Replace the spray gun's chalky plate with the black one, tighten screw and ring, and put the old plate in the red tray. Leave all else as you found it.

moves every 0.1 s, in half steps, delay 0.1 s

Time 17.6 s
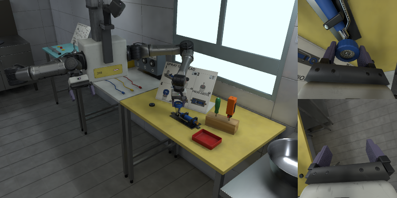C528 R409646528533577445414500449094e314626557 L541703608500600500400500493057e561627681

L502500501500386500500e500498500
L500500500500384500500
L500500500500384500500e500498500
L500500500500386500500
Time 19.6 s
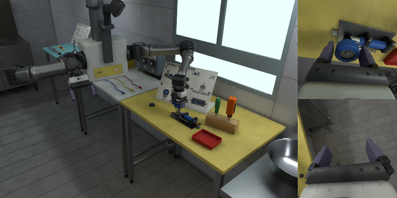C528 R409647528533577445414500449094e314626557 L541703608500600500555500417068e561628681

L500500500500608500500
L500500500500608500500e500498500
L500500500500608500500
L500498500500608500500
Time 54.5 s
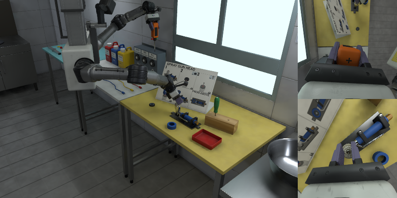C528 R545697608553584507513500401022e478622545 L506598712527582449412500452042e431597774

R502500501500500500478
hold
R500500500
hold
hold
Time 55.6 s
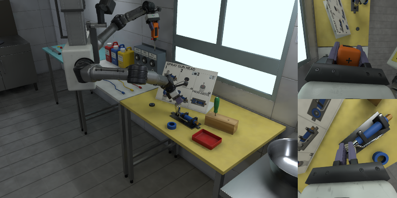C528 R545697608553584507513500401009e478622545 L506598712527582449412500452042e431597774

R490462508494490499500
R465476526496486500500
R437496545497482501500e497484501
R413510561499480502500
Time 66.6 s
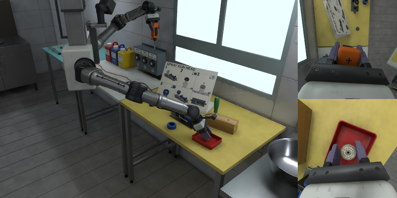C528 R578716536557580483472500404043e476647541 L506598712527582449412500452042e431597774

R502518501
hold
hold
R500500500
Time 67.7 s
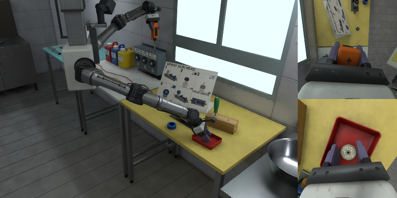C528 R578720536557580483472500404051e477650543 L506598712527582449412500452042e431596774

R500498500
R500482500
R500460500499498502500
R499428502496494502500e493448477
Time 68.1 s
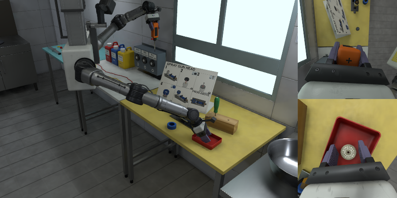C528 R578719536557580483472500404056e477649542 L506598712527582449412500452042e431597774

R494408513493488503504e486430470
R476408539495484504500e475428456
R454424570497482505500e469436455
R438444593500482504500e469446459
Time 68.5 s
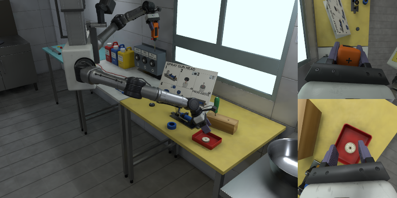C528 R576702540557581485479496402056e474636536 L506598712527582449412500452042e431596774

R430458605501480506500e471456468
R427470610501478506500e477466476
R426478612501478506500e485474486
R425486614501478506500e493478496
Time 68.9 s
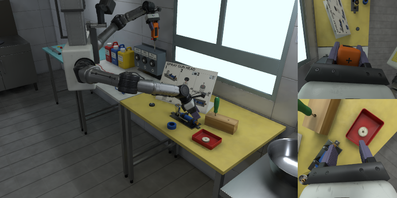C528 R562692560556583492493495400060e467627529 L506598712527582449412500452042e431597774

R425494614501478506500
R424498615502480504500
R426500616502480504500
R426502616502478504500e519492523
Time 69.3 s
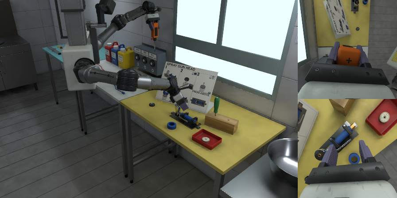C528 R546690583554584501508496400060e467623528 L506598712527582449412500452042e431597774

R424502615502478504500e523488531
R424502615503478502500e528492538
R424504615503478502500e533498546
R425508614502478501500e535500550
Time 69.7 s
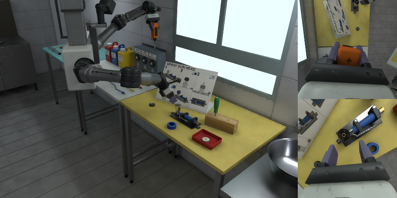C528 R530690606552585510523497403060e471621534 L506598712527582449412500452042e431597774

R426512612502478501500e539504559
R426520612502478501500e541508567
R427524610502478501500e542516573
R429534604503480499500e540526576
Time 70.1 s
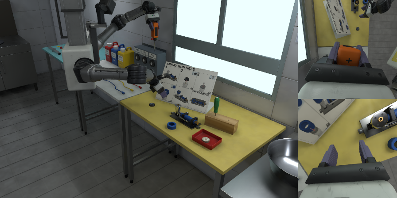C528 R515692629549585519538499408060e479622546 L506598712527582449412500452042e431597774

R437542595503482499500e535534576
R456564564502488501500e526548561
R476576535502494501500e516558538
R494568510
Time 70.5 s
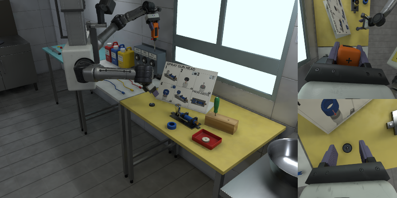C528 R502702648546585526549500413060e486629562 L506599712527582449412500452042e431597774

R499548502
R500524500
R500506500
hold
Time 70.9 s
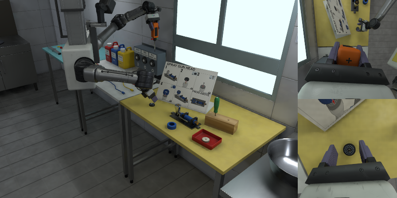C528 R501712650546585527550500413060e487638564 L506599712527582449412500452042e431596774

hold
hold
R500512500
R500524500
R500532500
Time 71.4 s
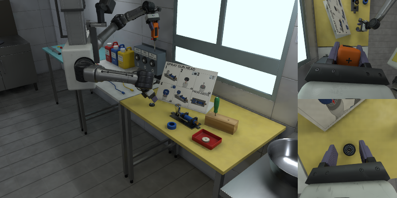C528 R501713650546585527550500413060e487638564 L506598712527582449412500452042e431596774

R500532500e501520510
R500530500
R501524498
hold
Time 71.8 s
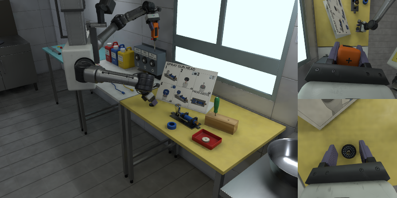C528 R501720650546585527550500413060e487643565 L506599712527582449412500452042e431596774

R500504500
hold
R502500501500500500473
R500500500
R500500500
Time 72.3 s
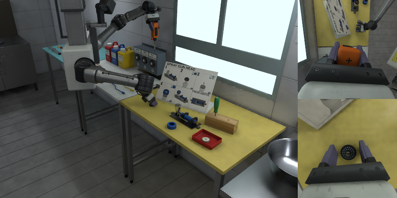C528 R501721650546585527550500413060e487644565 L506598712527582449412500452042e431596774

hold
hold
hold
hold
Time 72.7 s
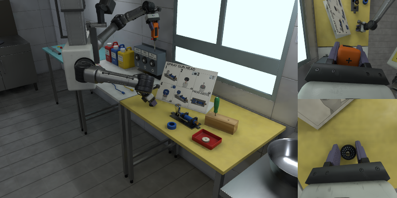C528 R501721650546585527550500413042e487644565 L506598712527582449412500452042e431596774

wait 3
R500482500
R500462500
R502436501e501450494
R503418499e499436490 Le500502500
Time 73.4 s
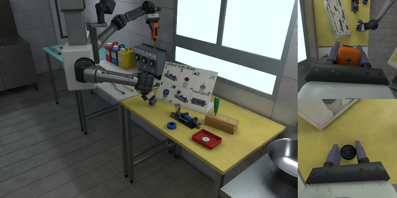C528 R501716650546585527550500413042e487642564 L506598712527582449412500452042e431596774

R508406495502504501500e494432482
R515406488503510502500e490436475
R536428468502514501500e484452464
R559450447500516500500e479462454
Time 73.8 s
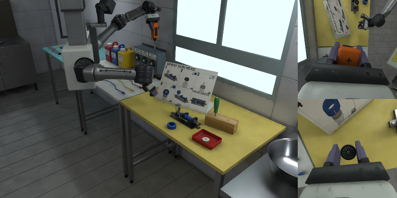C528 R503697648547584526546502411042e486629561 L506598712527582449412500452042e431596774

R574474430497516501500
R578486424497516501500
R581494423498518499500
R580494425497518498500e481494462
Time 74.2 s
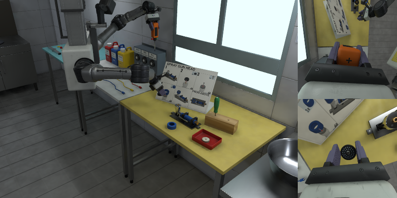C528 R518692633549585519535501406042e481623551 L506598712527582449412500452042e431597774

R580494425497518498500e485492474
R580492425497516498500e485494474
R577492428499516497500e488500478
R570496433499516497500e490502482
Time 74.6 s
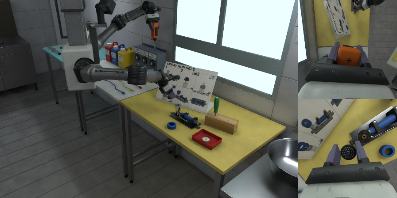C528 R535691618552585511524499403042e478623544 L506598712527582449412500452042e431597774

R553506448501516498500
R535520466503514499500
R517528484
R507528497
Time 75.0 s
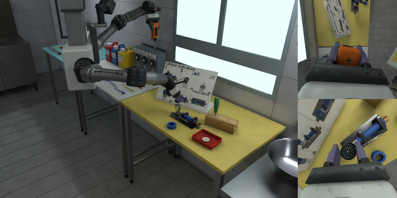C528 R545693608553584507513500401042e477624542 L506598712527582449412500452042e431597774

R501518503
hold
R500500500
hold
hold
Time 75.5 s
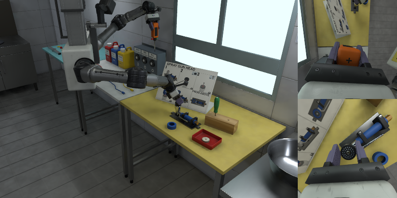C528 R545696608554584507513500401042e477627542 L506598712527582449412500452042e431597774

R500502500
hold
R501506498
R500508500
R500510500
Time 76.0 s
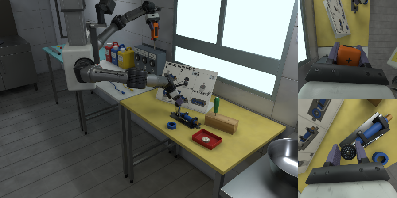C528 R545697608554584507513500401042e477627542 L506598712527582449412500452042e431597774

R500508500
R500506500
R500506500
R500506500
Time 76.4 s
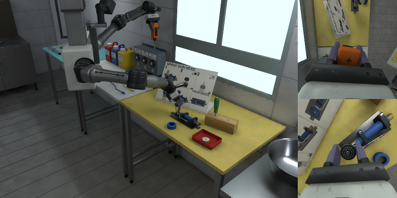C528 R545699608554584507513500401042e477628543 L506598712527582449412500452042e431597774

hold
hold
R500500500
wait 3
R500500500500500500516
hold
hold
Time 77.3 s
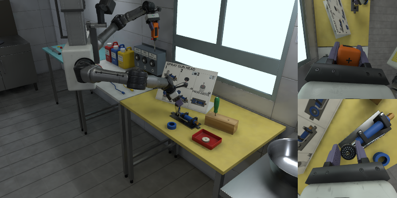C528 R545699608554584507513500401042e477628542 L506598712527582449412500452042e431597774

hold
hold
hold
R502494501
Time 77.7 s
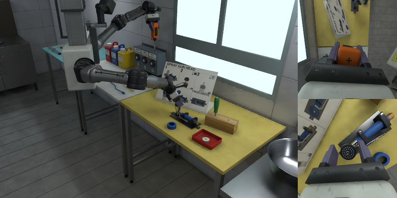C528 R545699608554584507513500401058e477628542 L506598712527582449412500452042e431597774

R502482501
R502464501500502500500
R501446498
R500434500
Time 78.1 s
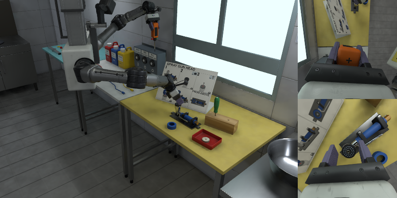C528 R545694608554584507512500401058e477627542 L506598712527582449412500452042e431597774

R500426500e490460494
R502432501e490460496
R502448501
R500468500
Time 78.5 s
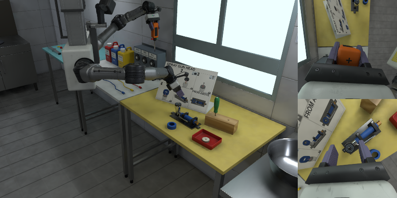C528 R545680608554584507512500401058e475619541 L506599712527582449412500452042e431597774

R500484500
hold
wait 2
B500500499
B501500494
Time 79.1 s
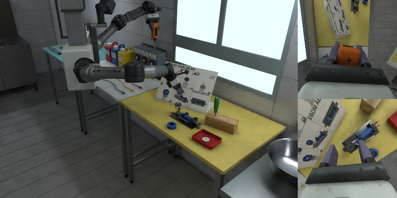C528 R545677608554584507512500401058e474618540 L506598712527582449412500452042e431597774

B503501486
B505503477
B506504468
B507505459
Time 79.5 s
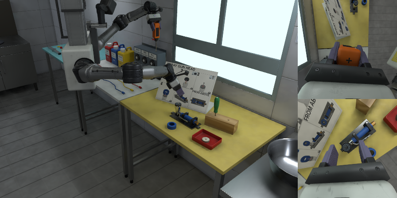C528 R544677602554584505509500400058e471618537 L509599708525582448410500456042e437597773

B509505452
B511507445
B511509439
B512510432
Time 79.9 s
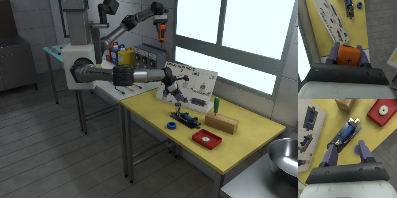C528 R540677583554584497495500400058e459618529 L520599693518582445405500468042e456597766

B513511427
B513513422
B513515419
B514516416
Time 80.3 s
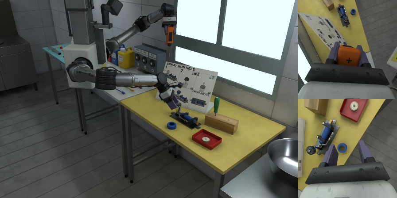C528 R529677556552584486475500403058e438618520 L531598668507582443401500488042e484597753

B513518415
B511519414
B510519414
B509519415
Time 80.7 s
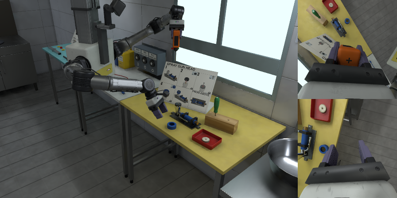C528 R508677531548584474452500412058e411618517 L538598638492582443401500513042e513597732

B508519416
B506519419
B504519422
B503518427
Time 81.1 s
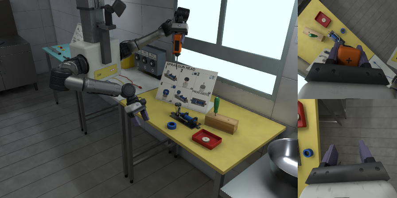C528 R481677512540584463432500426058e383618523 L535598609479582446407500536042e534597707

B503516432
B502514439
B500512445
B499510452
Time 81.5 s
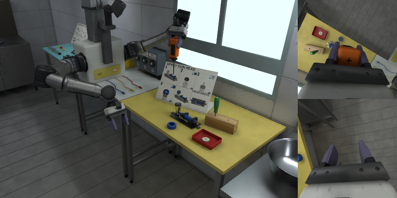C528 R455677504532584456419500441058e361618533 L527598588469582452416500554042e545597684

B500509460
B500507468
B499505476
B499503485
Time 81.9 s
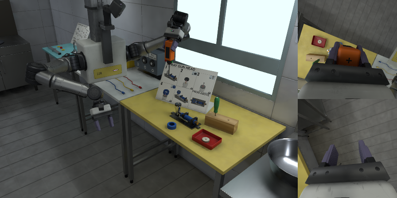C528 R437677502526584453413500452058e348618542 L519598577463582456423500564042e549597670

hold
hold
hold
hold
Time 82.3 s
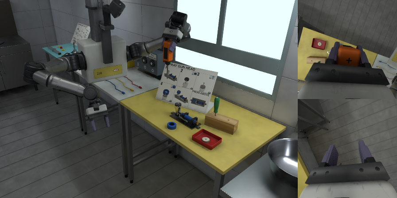C528 R433677502525584452411500454058e345618545 L517598574462582457425500566042e549597666

hold
hold
hold
L508514510502494501500
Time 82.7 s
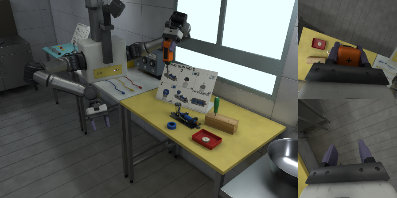C528 R433677502525584452411500454058e345618544 L517598574462582457425500566042e549597667

L515532521502490501500
L529556537502486501500
L538574549500484500500
L546592559501482498500
